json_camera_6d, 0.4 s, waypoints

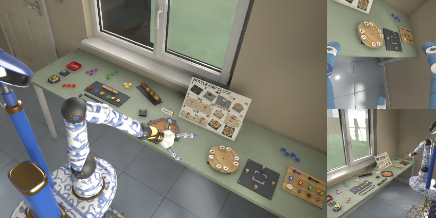R 96 173 1342, 75 29 60, 45 45 -78, 142, tips 0 -82 147, 71 41 147, -71 41 147. Base. Camera 1352, 6 -73 -69
{"arm": {"position": [0.096, 0.173, 1.342], "rotation": [0.492, -0.847, -0.202, 0.447, 0.445, -0.776], "gripper": 0.142, "thumb": [0.000, -0.082, 0.147], "index": [0.071, 0.041, 0.147], "middle": [-0.071, 0.041, 0.147]}, "base": [0.000, 0.000, 0.000]}

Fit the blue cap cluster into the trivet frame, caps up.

{"arm": {"position": [0.117, 0.229, 1.454], "rotation": [0.198, -0.969, 0.147, 0.664, 0.022, -0.747], "gripper": 0.142, "thumb": [0.000, -0.082, 0.147], "index": [0.071, 0.041, 0.147], "middle": [-0.071, 0.041, 0.147]}, "base": [0.000, 0.000, 0.000]}
